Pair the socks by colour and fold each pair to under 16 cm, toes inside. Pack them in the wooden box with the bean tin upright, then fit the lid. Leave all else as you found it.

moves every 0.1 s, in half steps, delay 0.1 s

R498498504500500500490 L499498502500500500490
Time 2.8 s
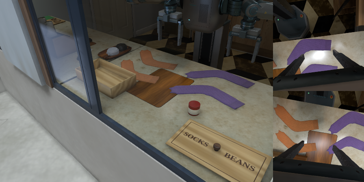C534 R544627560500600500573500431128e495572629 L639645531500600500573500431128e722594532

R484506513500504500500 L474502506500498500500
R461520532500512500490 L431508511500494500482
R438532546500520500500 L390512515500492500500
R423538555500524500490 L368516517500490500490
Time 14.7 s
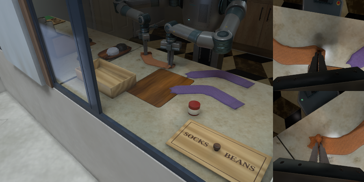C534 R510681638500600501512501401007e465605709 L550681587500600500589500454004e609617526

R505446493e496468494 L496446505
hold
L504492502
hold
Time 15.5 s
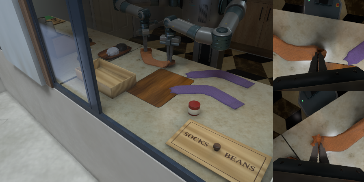C534 R510673636501600500513500401007e464599707 L549673588500600500589501454004e607612526

R533456429480466490500 L498496504513500510500e532508485
R538456423479464489500 L499496502514500512500
R537468425479464489500 L500498504514500512500
R539484427479466489500 L500498504513500512500
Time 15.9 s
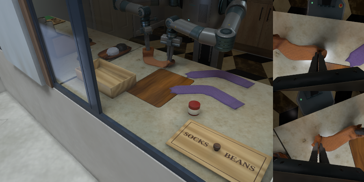C534 R514667626506599491529489405007e464598703 L548673588494600507589508455004e611613524

R535506430480468492500 L498498504511500509500
R534522432481470492500 L498496504511500509500
R534534434481472494500 L498498504511500509500
R534540434481474494500 L500498504510500508500
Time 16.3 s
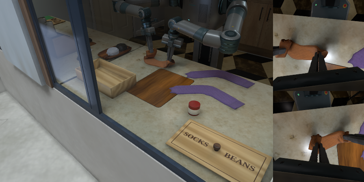C534 R521669612515597481547476415007e464602696 L548672589488598515588517456004e617616522

R534542434481474494500e505536466 L501498503510500508500
R529538439483476495508e508536464 L500498504508500507500
R522522457486482497500e505522476 L501498503507500505500
R511506479492490499515
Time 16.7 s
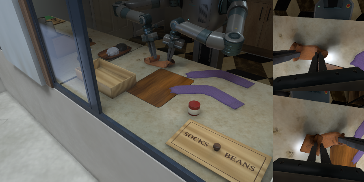C534 R525675602521594474557467425015e465608690 L547672589484597519587523456004e621618521

R503494497
R498482506 L501496503
R485456522 L497486507
R471430540 L488476514500502500500
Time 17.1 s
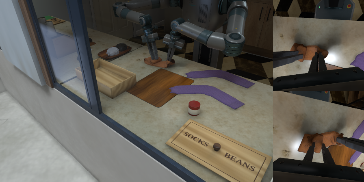C534 R525673602521594473558466426030e465607692 L547672589484597520587523457004e621618521

R450424564 L476468522496506498500
R435436584 L464464531493512497500
R423452598 L455464536489518495500
R417464607e514474646 L450466538487520495500
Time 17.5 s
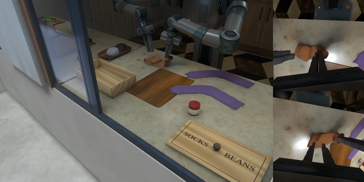C534 R517663612521594473558465426030e464602703 L543667593486597519585521453004e615615522

R414468610 L445468538484522496500
R417472608502500501500 L445470538484522496500
R425474599507500505500 L445482538486522497500
R435476586511500509500 L447496539487520495500
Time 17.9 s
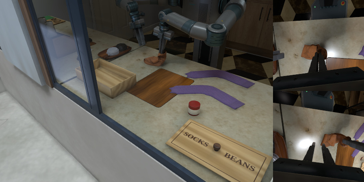C534 R501657632521594473558466426030e469597733 L533662600492599511579513440004e596607532

R446478569518500514500 L446516536489520495500
R455482557523500518500 L445532538489520495500
R461484549526500521500 L447542539489522495500
R463484548528500522500 L447544541490522494500
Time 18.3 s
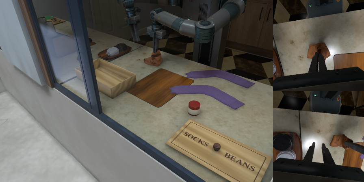C534 R493654642514597482560477424030e470595738 L525665606496600506572507431004e587606539

R466482547528500522500 L447544541490520494500
R467482545526500521500 L447540539492518494514
R476486531519500517500 L464526529494514498500
Re497488490 L481508514496508500517
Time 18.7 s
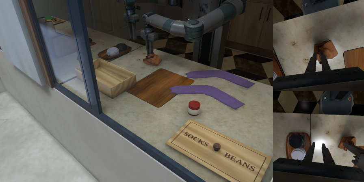C534 R487652650502600497562496422030e469593735 L515673613501600501564500423018e576608551

L497496503e493494506
L503484499499500502513
L509450493
R504498502 L514416486502500501512
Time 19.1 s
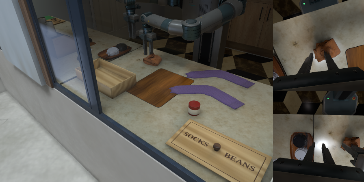C534 R486651651500600500562500422030e469590734 L514671613500600500562500422048e574606553

L519386480
R504496500 L520380478500500500500
L515412485
L509452493
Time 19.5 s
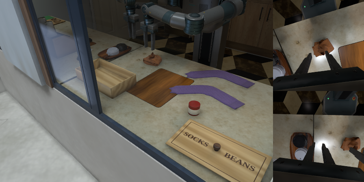C534 R486651651500600500562500422030e469590734 L516655610500600500562500422060e575599550

hold
hold
hold
hold
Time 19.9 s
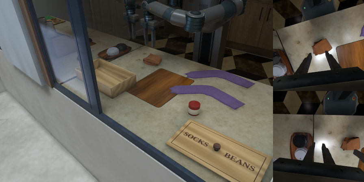C534 R486651651500600500562500422030e469590734 L517652610500600500562500422060e576595550

hold
R502498501
B500501500
B499508501
B496521501
R508496497500500500500 B493536502
R510492496 B491548503
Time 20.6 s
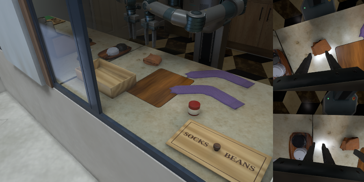C534 R488652649500600500562500422030e472590731 L519652608501600499562499422060e579595548

B489557504
B488560504
B489558504
B491551504
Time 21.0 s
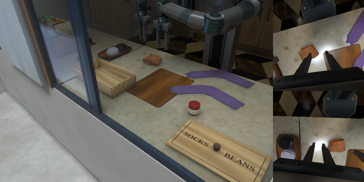C534 R512651633500600500563500423030e496590714 L543651592500600500563500423060e605595532

B492542503
B494529502
B497514501
hold
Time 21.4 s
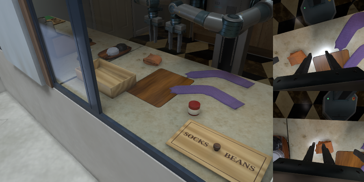C534 R525651624500600500564500423030e506590707 L557652583500600500564500423060e616595525

L497500503
hold
hold
hold
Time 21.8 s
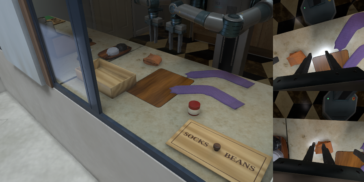C534 R525652624500600500564500423030e507590706 L556652583501600500564499423060e617595525

hold
hold
hold
R523502475500490500500 L538502475500500500497
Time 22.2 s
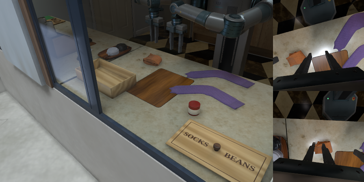C534 R525651624500600500564500423030e507590706 L557652583500600500564500423060e617595524

R547504448500478500500 L577504449500502500500
R567508426500470500500 L608508427
R573508417500468500500 L616510422502502501496
R572510419500468500500e485496388 L617510425500502500500
